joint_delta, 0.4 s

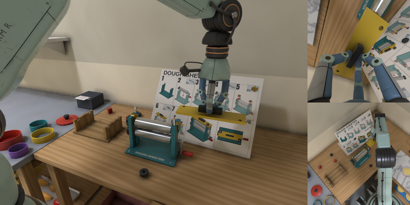R joints 44 27 79 7 67 -46, 397 -380 220, 0 0 -100, 100 0 0, 8, tips 0 -25 146, 5 1 146, -5 2 146. Torso joints 243. Base. Camera -133 -422 448, 84 37 -39, 40 -92 -2

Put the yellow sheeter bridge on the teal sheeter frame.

R416408631491457583507t500515494i480489485m521490485
